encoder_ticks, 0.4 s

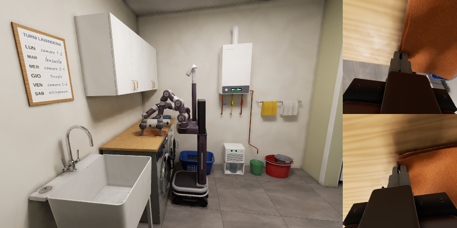R joints -36 65 -2 58 -10 49 42, 560 138 904, 23 0 -97, 0 -100 0, 4. L joints -11 13 26 124 0 17 10, 332 138 904, 0 0 -100, -1 -100 0, 4. Torso joints 698. Base. Camera -97 1814 1484, 17 -97 -19, -99 -16 -3
1637,2790,2020,2704,1931,2606,2529,4,1926,2192,2349,3457,2049,2239,2164,4,698,0,0,2048

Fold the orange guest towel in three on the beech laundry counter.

1637,2803,2024,2698,1930,2594,2532,7,1927,2204,2356,3451,2050,2227,2163,7,698,0,0,2048
